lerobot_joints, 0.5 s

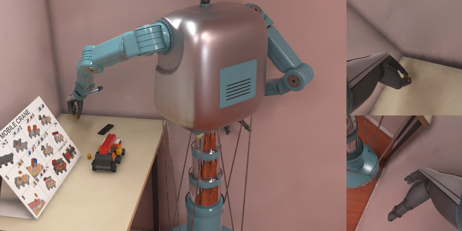R joints -50 14 -4 122 -2 -52 -10, 93 -275 -12, -28 -30 -91, 87 33 -38, 96, tips 15 -12 123, 21 106 124, 4 106 125. L joints 70 23 -121 43 -129 26 -98, 611 301 37, 1 0 -100, -96 -28 -1, 1, tips 16 -36 124, 16 -60 126, 7 -44 66. Torso joints 436. Base. Camera -1194 1030 982, 72 -52 -45, -59 -81 -1
{"right_j1.pos": -50.4, "right_j2.pos": 14.1, "right_j3.pos": -4.3, "right_j4.pos": 122.4, "right_j5.pos": -2.4, "right_j6.pos": -52.0, "right_j7.pos": -10.2, "right_grip.pos": 100, "right_thumb_x.pos": 15.0, "right_thumb_y.pos": -12.0, "right_thumb_z.pos": 123.1, "right_index_x.pos": 21.2, "right_index_y.pos": 105.7, "right_index_z.pos": 124.2, "right_middle_x.pos": 4.0, "right_middle_y.pos": 106.2, "right_middle_z.pos": 125.3, "left_j1.pos": 69.9, "left_j2.pos": 22.9, "left_j3.pos": -120.8, "left_j4.pos": 43.2, "left_j5.pos": -129.0, "left_j6.pos": 26.4, "left_j7.pos": -98.0, "left_grip.pos": 1, "left_thumb_x.pos": 15.5, "left_thumb_y.pos": -36.5, "left_thumb_z.pos": 124.2, "left_index_x.pos": 16.1, "left_index_y.pos": -60.4, "left_index_z.pos": 125.5, "left_middle_x.pos": 6.5, "left_middle_y.pos": -44.0, "left_middle_z.pos": 66.3, "t1.pos": 436.2, "forward.pos": 0.0, "left.pos": 0.0, "turn_left.pos": 0.0}

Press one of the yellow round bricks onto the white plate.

{"right_j1.pos": -50.4, "right_j2.pos": 14.2, "right_j3.pos": -4.3, "right_j4.pos": 122.4, "right_j5.pos": -2.4, "right_j6.pos": -52.0, "right_j7.pos": -10.2, "right_grip.pos": 100, "right_thumb_x.pos": 15.0, "right_thumb_y.pos": -11.9, "right_thumb_z.pos": 123.1, "right_index_x.pos": 21.2, "right_index_y.pos": 105.6, "right_index_z.pos": 124.3, "right_middle_x.pos": 4.0, "right_middle_y.pos": 106.1, "right_middle_z.pos": 125.3, "left_j1.pos": 74.4, "left_j2.pos": 35.6, "left_j3.pos": -116.3, "left_j4.pos": 80.3, "left_j5.pos": -141.6, "left_j6.pos": 66.2, "left_j7.pos": -56.6, "left_grip.pos": 0, "left_thumb_x.pos": 17.3, "left_thumb_y.pos": -54.6, "left_thumb_z.pos": 117.3, "left_index_x.pos": 18.6, "left_index_y.pos": -42.5, "left_index_z.pos": 118.7, "left_middle_x.pos": 6.5, "left_middle_y.pos": -44.0, "left_middle_z.pos": 62.8, "t1.pos": 436.2, "forward.pos": -0.1, "left.pos": 0.1, "turn_left.pos": 0.0}
